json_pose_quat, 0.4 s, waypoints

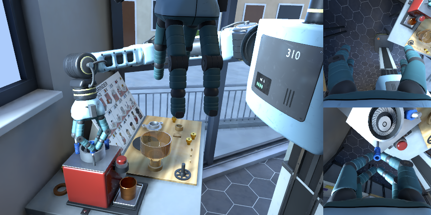R 546 -134 235, -7 19 -98, -91 -41 -1, 10, tips 19 -13 131, 19 14 131, -19 7 129, -19 -8 129. L 383 152 506, 0 0 -100, 0 -100 0, 112, tips 19 66 131, 19 -66 131, -19 -66 131, -19 66 131. Base. Camera 460 435 605, -17 -89 -42, -98 17 3
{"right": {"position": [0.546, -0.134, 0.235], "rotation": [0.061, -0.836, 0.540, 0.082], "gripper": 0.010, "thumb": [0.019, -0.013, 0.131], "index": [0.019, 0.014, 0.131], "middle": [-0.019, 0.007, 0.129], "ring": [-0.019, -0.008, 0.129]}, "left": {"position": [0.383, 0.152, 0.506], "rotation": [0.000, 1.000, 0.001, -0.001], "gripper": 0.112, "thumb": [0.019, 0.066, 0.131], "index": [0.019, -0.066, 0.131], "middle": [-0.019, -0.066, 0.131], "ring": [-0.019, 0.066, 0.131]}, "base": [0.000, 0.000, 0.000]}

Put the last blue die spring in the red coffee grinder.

{"right": {"position": [0.546, -0.134, 0.198], "rotation": [0.062, -0.833, 0.544, 0.081], "gripper": 0.000, "thumb": [0.019, 0.008, 0.119], "index": [0.019, -0.017, 0.113], "middle": [-0.019, -0.018, 0.113], "ring": [-0.019, 0.016, 0.113]}}
